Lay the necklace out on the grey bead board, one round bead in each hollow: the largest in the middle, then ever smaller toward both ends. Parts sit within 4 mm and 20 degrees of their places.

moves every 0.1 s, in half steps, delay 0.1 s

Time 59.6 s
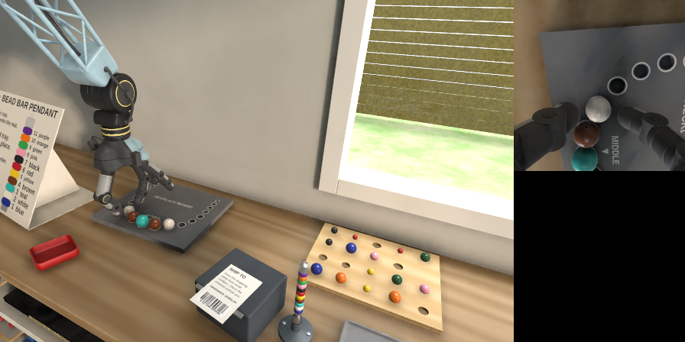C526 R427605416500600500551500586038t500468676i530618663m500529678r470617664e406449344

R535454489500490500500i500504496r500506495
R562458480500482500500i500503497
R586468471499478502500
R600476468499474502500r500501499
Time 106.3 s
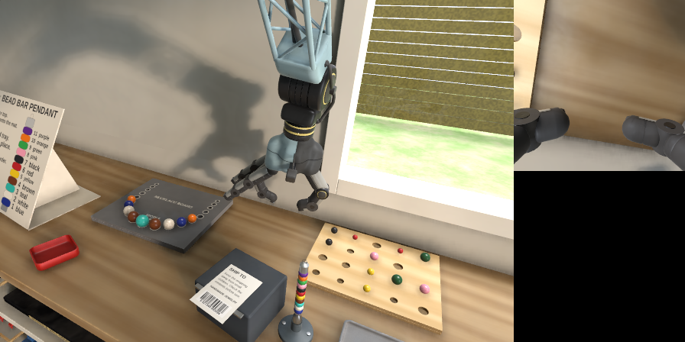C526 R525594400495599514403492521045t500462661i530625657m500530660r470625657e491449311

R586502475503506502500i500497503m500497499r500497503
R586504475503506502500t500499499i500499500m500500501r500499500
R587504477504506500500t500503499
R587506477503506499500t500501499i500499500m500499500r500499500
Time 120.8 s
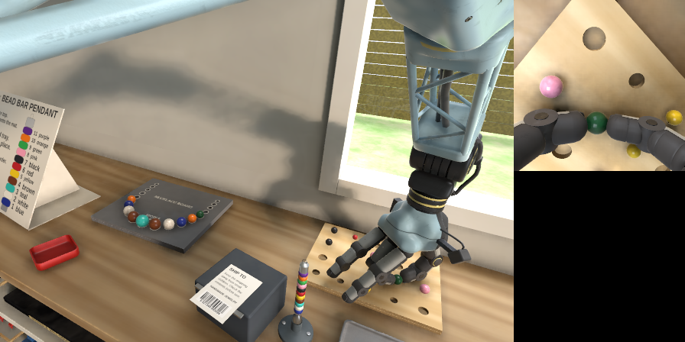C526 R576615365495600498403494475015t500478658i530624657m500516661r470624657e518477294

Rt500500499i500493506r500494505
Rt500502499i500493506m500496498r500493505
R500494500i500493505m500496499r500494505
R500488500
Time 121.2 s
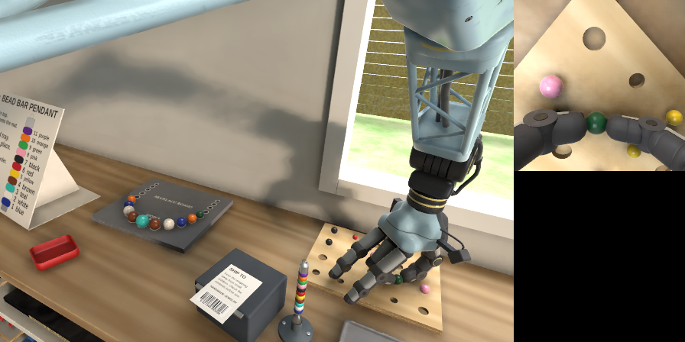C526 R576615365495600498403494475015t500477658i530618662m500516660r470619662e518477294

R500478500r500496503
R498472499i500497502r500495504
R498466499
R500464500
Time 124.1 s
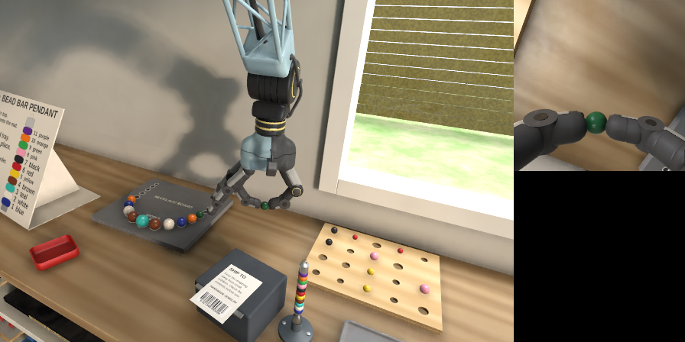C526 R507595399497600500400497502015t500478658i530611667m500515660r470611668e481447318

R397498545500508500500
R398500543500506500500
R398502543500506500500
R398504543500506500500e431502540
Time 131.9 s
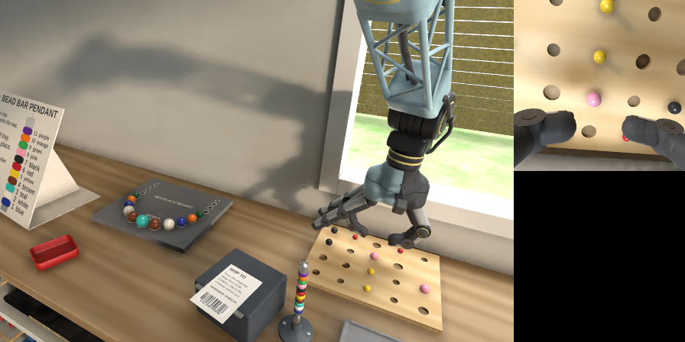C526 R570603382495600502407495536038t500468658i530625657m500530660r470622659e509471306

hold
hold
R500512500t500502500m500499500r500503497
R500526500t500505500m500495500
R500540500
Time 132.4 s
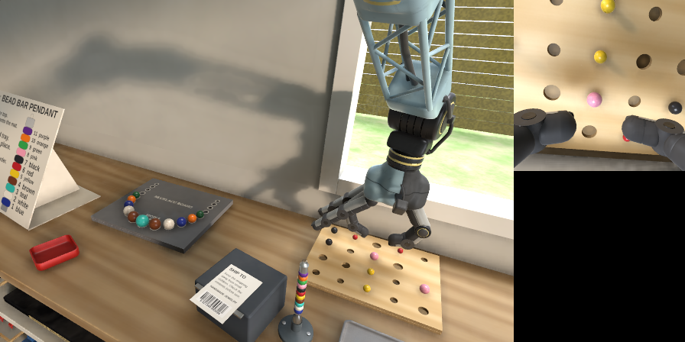C526 R570603382495600502407495536038t500468658i530625657m500530660r470622659e509472306

R502542501t500504500m500495500r500503497
R502538501t500503500m500495500
R500532500m500495500
R500522500t500503500m500495500
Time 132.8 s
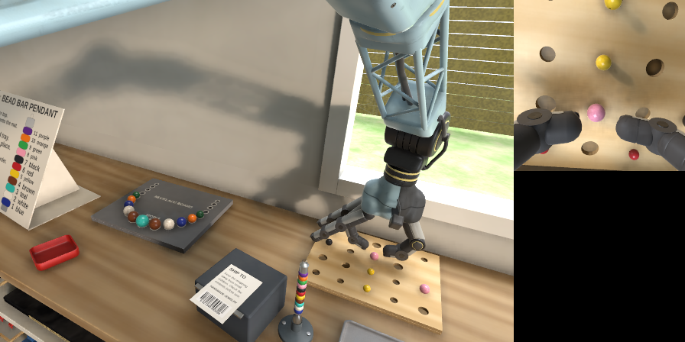C526 R570611382495600502407495536028t500473658i530625657m500524660r470621660e510477308

R500512500t500503500m500495500
Rt500504500m500495501
Rt500504499m500495500
Rt500504499m500495500
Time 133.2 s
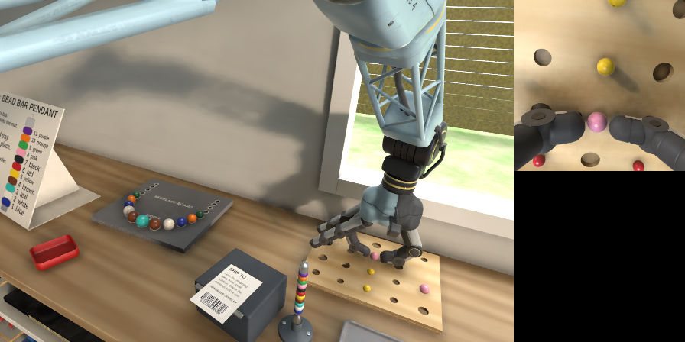C526 R571615382495600502407495536019t500476658i530625657m500518660r470621660e511480308

Rt500504500m500495500
Rt500499500m500499500
Rt500500499i500496503m500497498r500501499
Ri500493506r500499501
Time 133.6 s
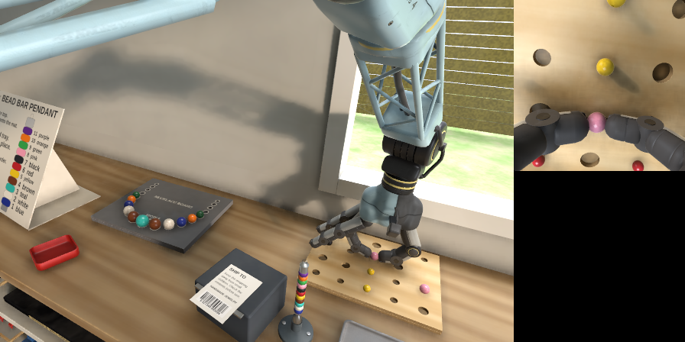C526 R570615382495600502407495536013t500479658i530625657m500515661r470621660e511479308

Rt500503499i500493506m500496498r500498502
R500496500i500493506r500498501
R500490500i500494505r500498501
R500478500i500496503r500498501
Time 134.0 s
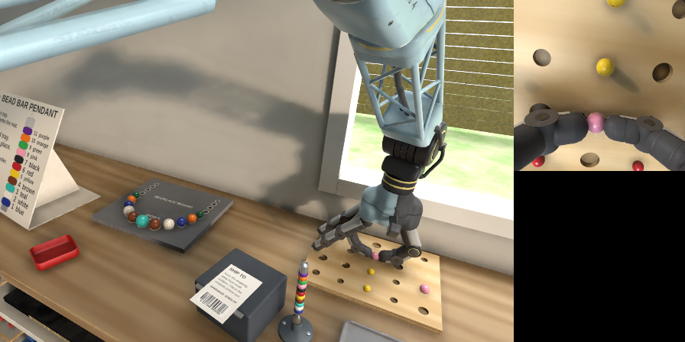C526 R570615382495600502407495536013t500478658i530618662m500514660r470619662e511479308

R500470500i500499501r500495504
R500464500r500494504
R498464499
R500468500i500502498
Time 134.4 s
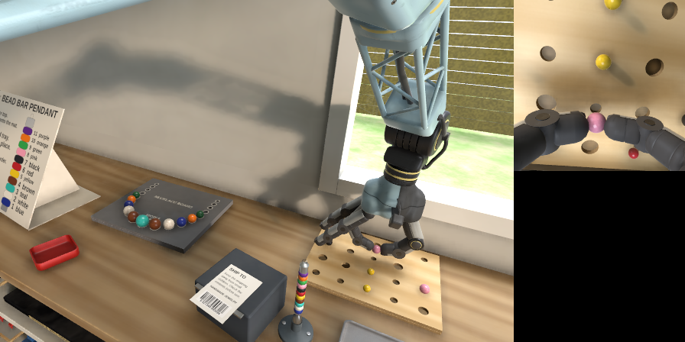C526 R570609382495600502407495536012t500479658i530615665m500514660r470613666e510475307

R500472500
R500484500
hold
hold
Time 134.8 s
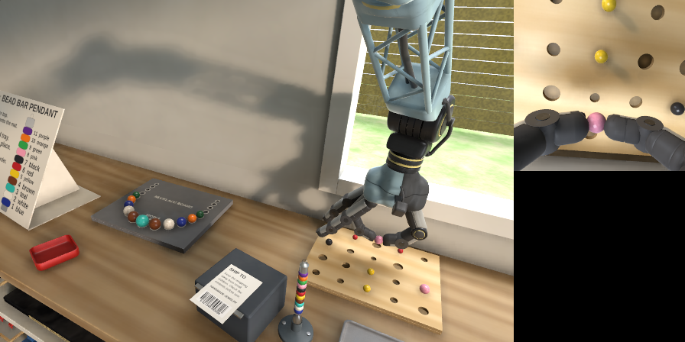C526 R570603382495600502407495536012t500479658i530612667m500514660r470611668e509472306

R489498503
R474494508
R451490514500502500500
R434486523
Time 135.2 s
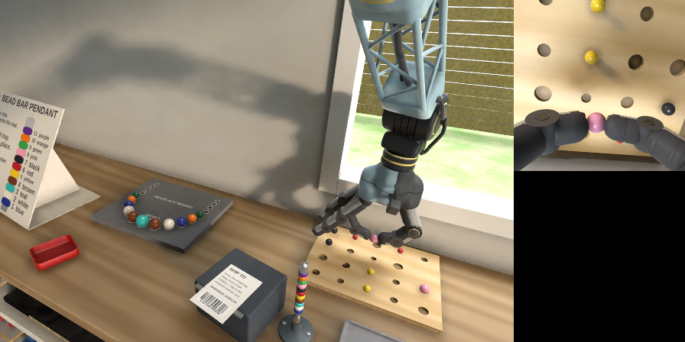C526 R568603382495600502407495536012t500479658i530612668m500514660r470611668e508470307

R413484531
R401480535500502500500
R392480537
R393482540499502502500
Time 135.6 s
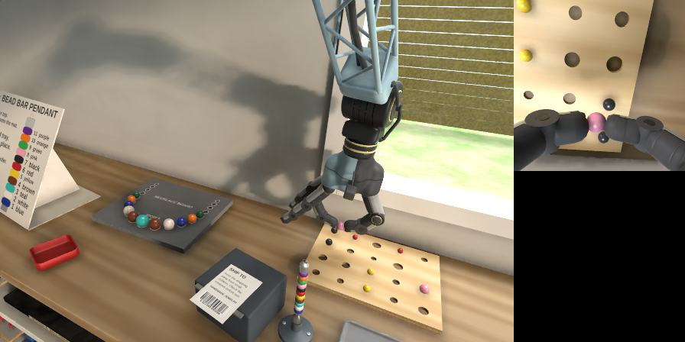C526 R549599389496600503408495538012t500479658i530612668m500514660r470611668e500461310

R392486541499502502500
R393488544e440470536
R391488543e440472536
R390492545499502502500e444480534
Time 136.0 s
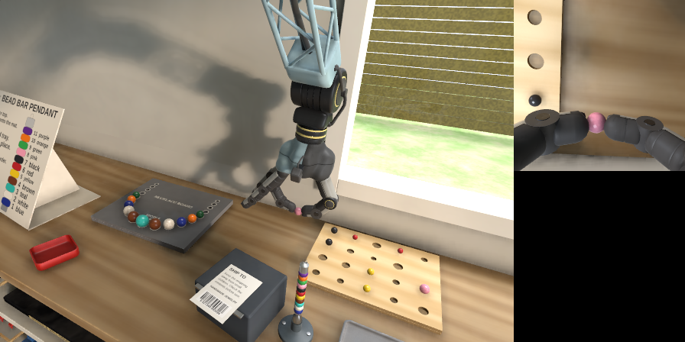C526 R526596398495600502408495539012t500479658i530612668m500514660r470611668e489453317

R395498543
R395504543499502502500
R393506547500502500500
R393508547500502500500
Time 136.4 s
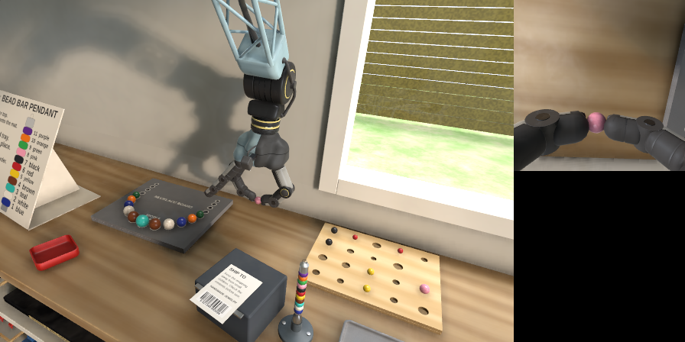C526 R504596408495600502409495540012t500479658i530612668m500514660r470611668e478450324

R397512545500502500500
R403514543
R416514537
R432512531502502501500
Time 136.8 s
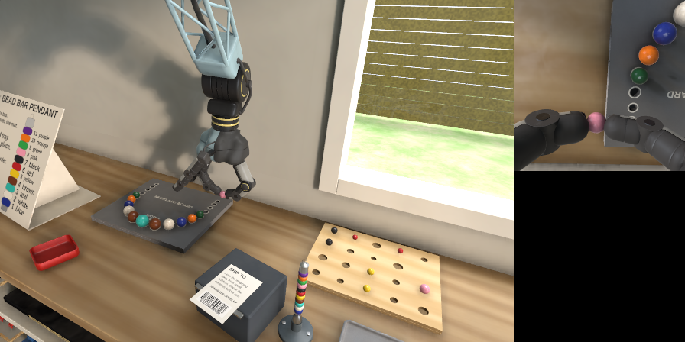C526 R486599416495600502409495542012t500479658i530612668m500514660r470611668e466451332

R451510522
R468506513
R484502507
hold
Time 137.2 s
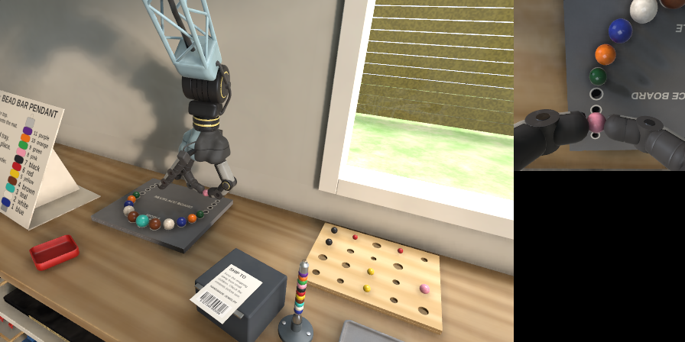C526 R474601421495600502410495542012t500479658i530612668m500514660r470611668e461453336

hold
R500500500
hold
R500506500
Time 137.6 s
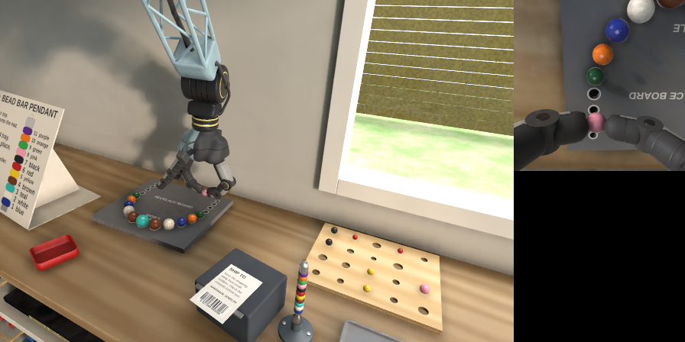C526 R474601421495600503410494542012t500479658i530612668m500514660r470611668e461453336

R499518497
R500530496
R499538497
R499540497
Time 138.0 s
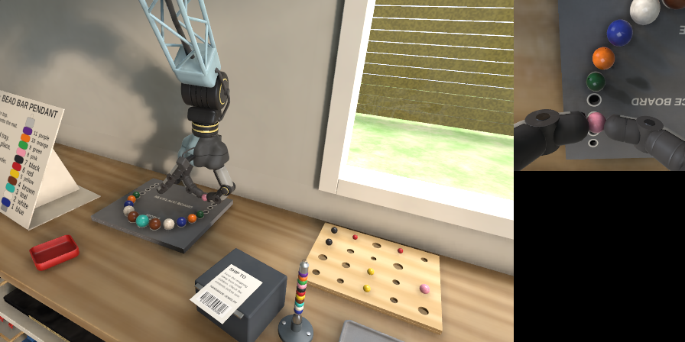C526 R474605421495600503410494542012t500479658i530612668m500514660r470611668e461455337

R498538499
R500528500
R501520498
R501510498
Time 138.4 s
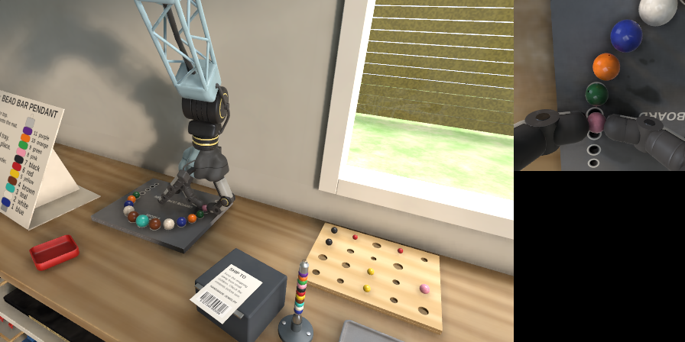C526 R473612421495600502410494542012t500479658i530612668m500514660r470611668e462459339

R500504500
hold
hold
hold
Rt500501499i500503498m500498499
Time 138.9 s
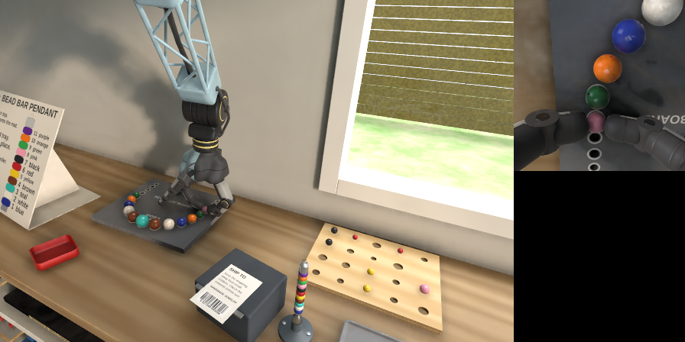C526 R473613421495600503410494542012t500479658i530612668m500514660r470611668e462460340

R500502500t500500499i500501500m500499500
Rt500499500m500501500
Rt500499500
Rt500499500m500502500
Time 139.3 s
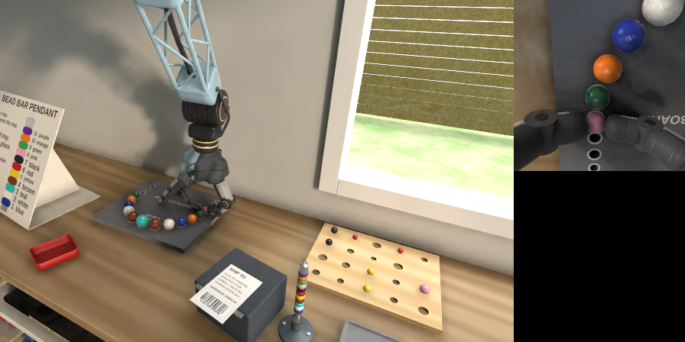C526 R473614421495600503410494542014t500478658i530612667m500515660r470611668e462461340

Rt500498500m500502500
Rt500494501i500501500m500506500r500501499
R500498500t500490501i500506495m500510500r500507495
R501488498t500489500i500509493m500512500r500510493
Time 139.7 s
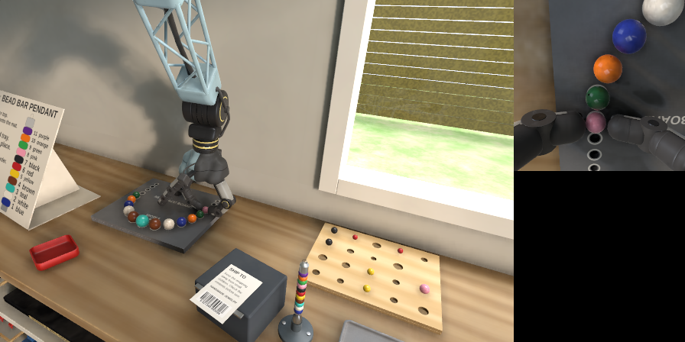C526 R473614421495600503410494542021t500475658i530614666m500519660r470611667e462461340

R501476498t500491500i500509493m500509500r500510493
R505460496t500497500r500507494
R514452492t500501500r500504496
R541452479i500505496r500503497
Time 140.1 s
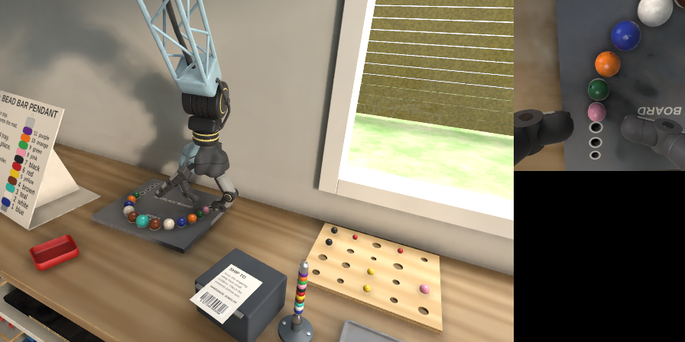C526 R474609421495600503410494542040t500466658i530620661m500529660r470622660e462457338

R569456465498502499500
R588466453
R597474450e546480460
R602482446499502502500e549486460
